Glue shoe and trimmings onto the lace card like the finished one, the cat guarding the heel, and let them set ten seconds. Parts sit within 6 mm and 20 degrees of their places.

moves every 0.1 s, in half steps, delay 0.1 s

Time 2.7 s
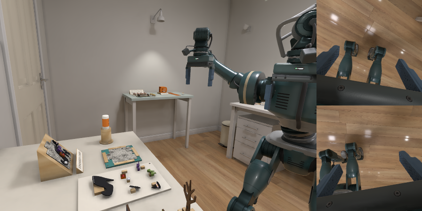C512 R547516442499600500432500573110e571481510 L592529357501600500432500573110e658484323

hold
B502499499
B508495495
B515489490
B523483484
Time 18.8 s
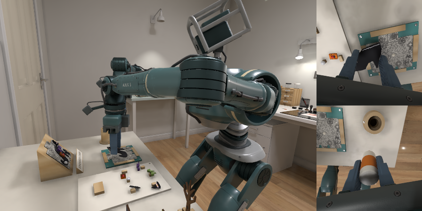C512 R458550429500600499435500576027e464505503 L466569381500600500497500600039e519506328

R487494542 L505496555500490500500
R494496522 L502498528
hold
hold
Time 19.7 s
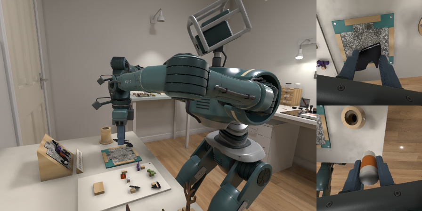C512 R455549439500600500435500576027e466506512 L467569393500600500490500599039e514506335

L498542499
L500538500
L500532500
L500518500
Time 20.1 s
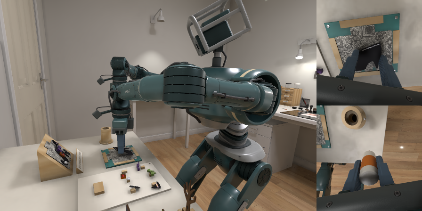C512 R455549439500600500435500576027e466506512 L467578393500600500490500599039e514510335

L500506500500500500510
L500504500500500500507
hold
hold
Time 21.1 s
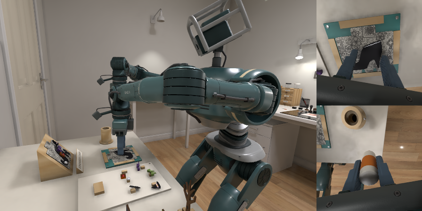C512 R455549439500600500435500576027e466506512 L468576393500600500491500600042e514510335

R524512439 L530486404500570500500
R530516423 L534494397498576499497
R533518412e481494421 L535500395498578499500
R534518408e486490412 L535500395500578500496
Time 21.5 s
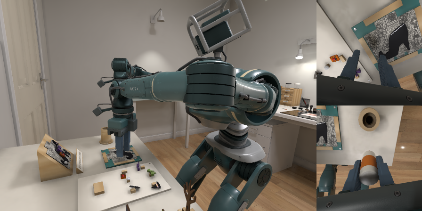C512 R460551428500600500435500576027e463506502 L473572375500600500534500594036e525508321

R537518405 L536500394500580500500
R537518405 L535500395497578500497e579506449
R536518407 L533500401497576500500e572504459
R536518409 L530500407498570499500e570506465
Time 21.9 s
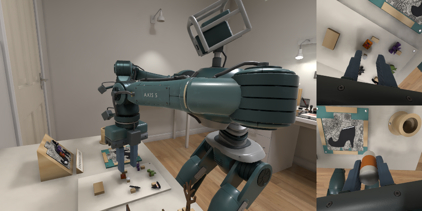C512 R467555409500600500435500576027e461505482 L481572354500600500579500562029e541511309

R533516412 L524502426498556499500
R531514421 L516500451500538500500
R524512439 L508500475500520500500
R516508461
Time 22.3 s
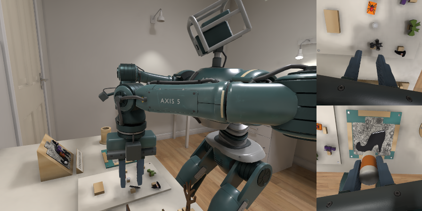C512 R474558390500600500435500576027e463506464 L486572339500600500597500526029e553512304

R507504480
hold
hold
hold
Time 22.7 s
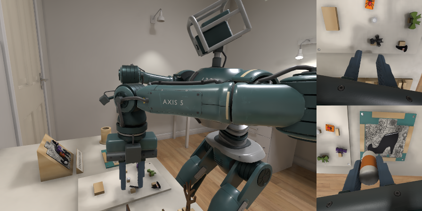C512 R476560385500600500435500576027e465507458 L486572337500600500597500523029e553512303

R499510502
R500520503
R502518501
R500506500
R499492502
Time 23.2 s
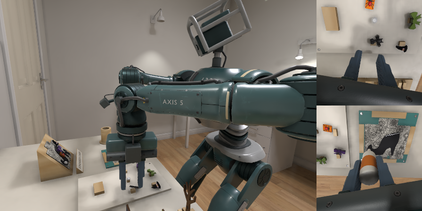C512 R476562385500600500435500576027e464508459 L486572337500600500597500523029e553512303

R492484506
R472486523
R456496539
R463508534
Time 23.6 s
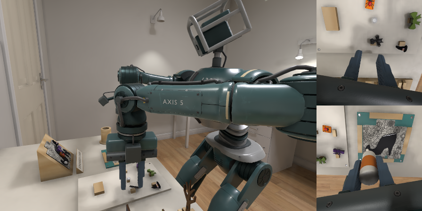C512 R474560387500600500435500576027e464507461 L486572337500600500597500523029e553512303

R484514515
R496512502
hold
R499492502
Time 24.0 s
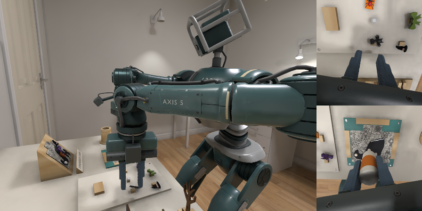C512 R469562391500600500435500576027e462509466 L486572337500600500597500523029e553512303

R495484503
R478486510
R466496515
R471508515
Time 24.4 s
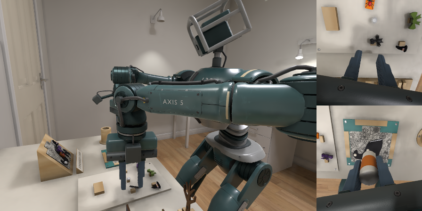C512 R467560392500600500435500576027e462508467 L486572337500600500597500523029e553512303

R486514507
R496512502
R500502500
R500486500
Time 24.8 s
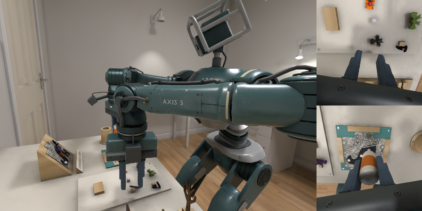C512 R463562394500600500435500576027e462509469 L486572337500600500597500523029e553512303

R500472500
R500476500
hold
hold
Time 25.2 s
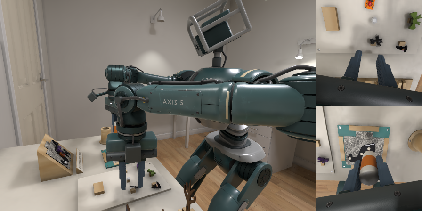C512 R463559394500600500435500576027e462508469 L486572337500600500597500523029e553512303

hold
R518504534
R534508564
R530518557
